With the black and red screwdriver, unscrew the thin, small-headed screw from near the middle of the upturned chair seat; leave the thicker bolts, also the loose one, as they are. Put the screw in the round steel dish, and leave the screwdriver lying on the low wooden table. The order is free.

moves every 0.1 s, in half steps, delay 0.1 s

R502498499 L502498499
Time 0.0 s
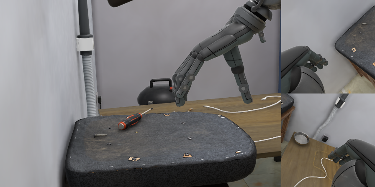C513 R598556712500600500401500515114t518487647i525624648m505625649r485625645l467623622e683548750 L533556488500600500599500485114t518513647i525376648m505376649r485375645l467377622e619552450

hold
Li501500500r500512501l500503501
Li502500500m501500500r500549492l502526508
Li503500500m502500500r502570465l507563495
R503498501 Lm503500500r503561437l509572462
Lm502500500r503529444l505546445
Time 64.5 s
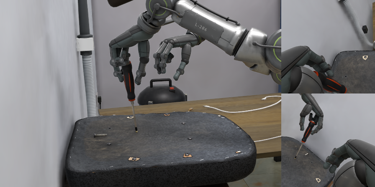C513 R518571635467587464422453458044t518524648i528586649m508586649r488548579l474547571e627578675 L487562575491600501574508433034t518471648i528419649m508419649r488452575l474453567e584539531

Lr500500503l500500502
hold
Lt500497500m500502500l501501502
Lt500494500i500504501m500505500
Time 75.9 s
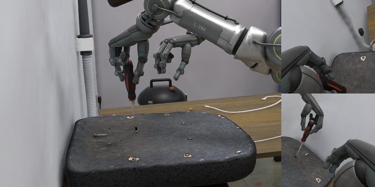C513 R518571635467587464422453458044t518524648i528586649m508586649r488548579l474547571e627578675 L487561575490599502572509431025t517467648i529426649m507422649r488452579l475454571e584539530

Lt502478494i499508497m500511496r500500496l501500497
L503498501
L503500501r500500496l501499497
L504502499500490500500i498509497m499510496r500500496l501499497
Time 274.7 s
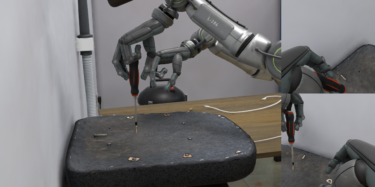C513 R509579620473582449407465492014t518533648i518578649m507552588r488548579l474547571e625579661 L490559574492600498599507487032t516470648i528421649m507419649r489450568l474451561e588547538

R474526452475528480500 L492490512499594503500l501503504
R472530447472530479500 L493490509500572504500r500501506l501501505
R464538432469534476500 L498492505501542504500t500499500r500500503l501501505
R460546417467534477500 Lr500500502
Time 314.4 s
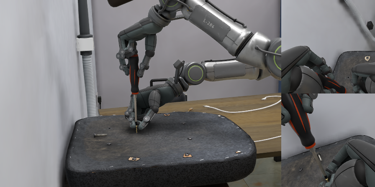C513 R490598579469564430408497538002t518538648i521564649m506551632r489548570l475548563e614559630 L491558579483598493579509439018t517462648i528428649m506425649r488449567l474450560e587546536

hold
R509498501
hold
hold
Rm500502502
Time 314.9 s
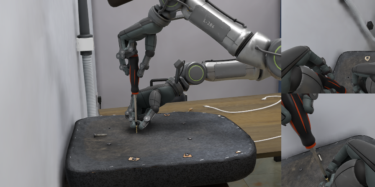C513 R490598579469564430408497538002t518538648i521565650m506551632r489548570l475548563e614560630 L491558579483598493579509439018t517462648i528428649m506425649r488449567l474450560e587546536

hold
Rm500502502
Rm500502502
Rm500503503
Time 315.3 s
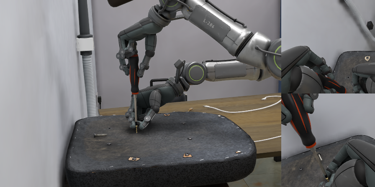C513 R490598579469564430408497538004t518538648i519567650m506552633r489548570l475548563e614560630 L491558579483598493579509439018t517462648i528428649m506425649r488449567l474450560e587546536

Rm500505504
hold
Rm500505504
Rm500505504
Rm500505503
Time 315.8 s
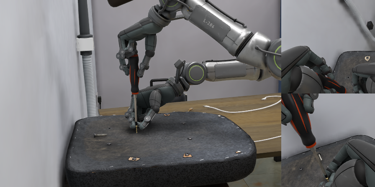C513 R490598579469564430408497538006t518538648i519567650m506556637r489548570l475548563e614560630 L491558579483598493579509439018t517462648i528428649m506425649r488449567l474450560e587546536

Rm500505503
Rm500505503
Rm499505503
Rm499506503
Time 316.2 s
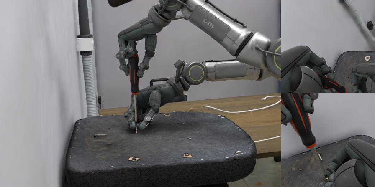C513 R490598579469564430408497538009t518538648i519567650m506562641r489548570l475548563e614560630 L491558579483598493579509439018t517462648i528428649m506425649r488449567l474450560e587546536

hold
Rm500506503
R505498502m500506503
Rm500506503
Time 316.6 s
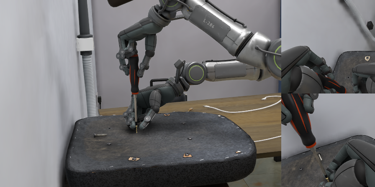C513 R490598579469564430408497538012t518538648i519567650m505569645r489548570l475548563e614560630 L491558579483598493579509439018t517462648i528428649m506425649r488449567l474450560e587546536

Rt500506500m500497500
Rt501507499m500497500
Rt501507499
Rt501509498i500497499m500496500
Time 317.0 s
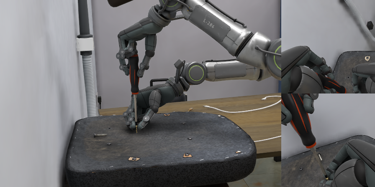C513 R490598579469564430408497538007t518543648i519567650m505569646r489548570l475548563e614560630 L491558579483598493579509439018t517462648i528428649m506425649r488449567l474450560e587546536

Rt501507499
Rm500496499
Rt501508498m500495498
Rt501509497
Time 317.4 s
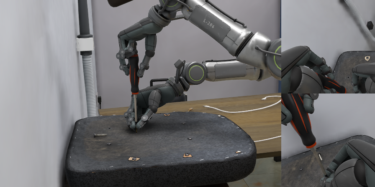C513 R490598579469564430408497538001t519548648i519567650m505566646r489548570l475548563e614560630 L491558579483598493579509439018t517462648i528428649m506425649r488449567l474450560e587546536

Rt500511497m501496498
Rt500512496m501496498
Rt499512496
Rt498512495
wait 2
Rt500494500i500499500
Rt501494500i500499500m500495498
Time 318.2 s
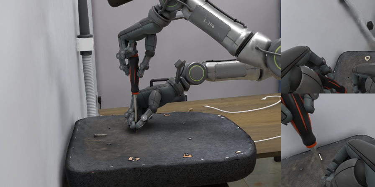C513 R491598579469564430408497538000t520550647i519568650m505564645r489548570l475548563e615560630 L491558579483598493579509439018t517462648i528428649m506425649r488449567l474450560e587546536

Rt501494501i500499500
Rt500490502m500495498
Rt499495501i500500499m500495498
Rt499498501i500500499m500495497
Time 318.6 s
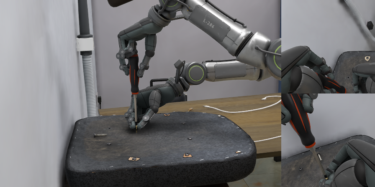C513 R490598579469564430408497538006t520541648i519568650m505563645r489548570l475548563e614560630 L491558579483598493579509439018t517462648i528428649m506425649r488449567l474450560e587546536

Rt499502500m500494497
Rm501494497
hold
Ri500500501m501495497
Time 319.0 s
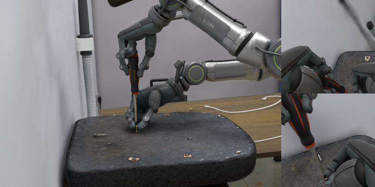C513 R490599580469564430408497538005t519541649i519568649m505559644r489548570l475548563e614560631 L491558579483598493579509439018t517462648i528428649m506425649r488449567l474450560e587546536

Rm500497499
R504496500m500499500
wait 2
R503498503
R503502503
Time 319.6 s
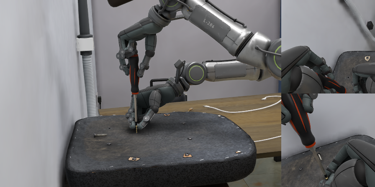C513 R491598579469564430408497538004t519541649i519569651m505557643r489548570l475548563e614560630 L491558579483598493579509439018t517462648i528428649m506425649r488449567l474450560e587546536

hold
hold
hold
hold
